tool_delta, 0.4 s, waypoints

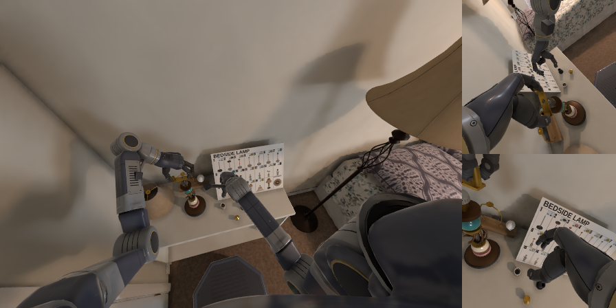R -37 678 349, -21 98 -1, -5 0 100, 58, tips 15 10 124, 24 83 126, 6 83 125, -10 40 66, -22 40 59. L -218 565 345, 0 100 0, -97 0 -25, 64, tips 15 -9 125, 24 -82 125, 6 -93 125, -10 -43 56, -22 -41 51. Base. Camera 901, 0 77 64, 100 0 0

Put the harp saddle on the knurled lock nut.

R500500500500500500501t500500500i500500500m500500500r500500499l500500499 L504499511500500499486t501491500i499500500m502510499r500500499l501501501 B499500500
